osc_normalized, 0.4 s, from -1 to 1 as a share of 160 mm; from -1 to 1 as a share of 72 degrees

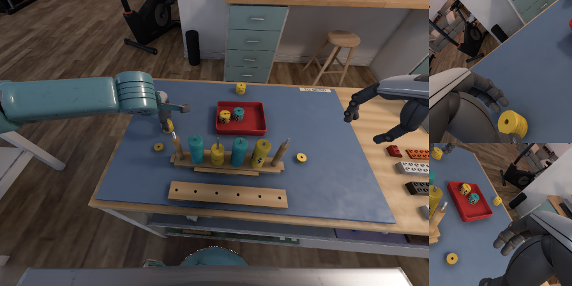R 396 -306 200, 0 0 -100, 90 43 0, 47, tips 15 16 124, 24 78 125, 6 77 125. L 538 151 53, -1 0 -100, -98 -18 1, 41, tips 15 -19 124, 24 -75 125, 6 -75 125. Base. Head 0 56. Camera 171 0 473, 56 0 -83, 0 -100 0

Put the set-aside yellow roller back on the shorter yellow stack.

[0.000, 0.000, 0.000, 0.000, 0.000, 0.000, 0.01, 0.000, 0.000, 0.000, 0.000, 0.000, 0.000, 0.000, 0.000, 0.000, -0.002, 0.000, -0.077, 0.000, 0.000, 0.000, 0.36, 0.000, 0.007, 0.000, -0.001, 0.011, -0.001, 0.000, 0.002, -0.001, 0.000, 0.000, 0.000, 0.000, 0.000]
